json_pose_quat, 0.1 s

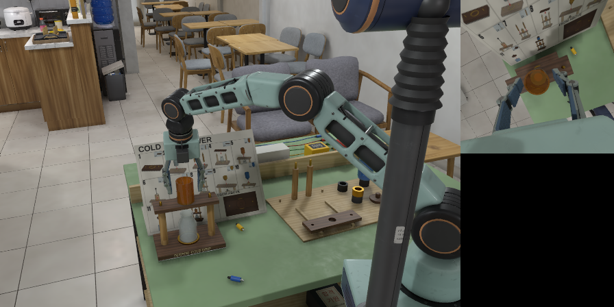R 404 571 214, 24 5 -97, 20 -98 0, 76. Base. Camera -659 359 805, 91 6 -41, 6 -100 -2
{"arm": {"position": [0.404, 0.571, 0.214], "rotation": [0.013, -0.987, -0.102, -0.123], "gripper": 0.076}, "base": [0.000, 0.000, 0.000]}

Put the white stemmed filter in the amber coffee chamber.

{"arm": {"position": [0.403, 0.571, 0.218]}}
